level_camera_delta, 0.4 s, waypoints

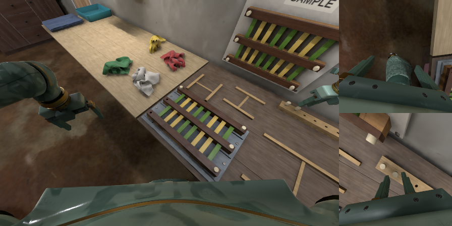R 663 438 333, 1 98 18, 100 -1 1, 32. L -333 391 213, 0 100 0, 91 0 42, 110. Base. Camera 519, 0 84 54, 100 0 0

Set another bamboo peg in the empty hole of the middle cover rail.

R499532502 L500500500 B500500500
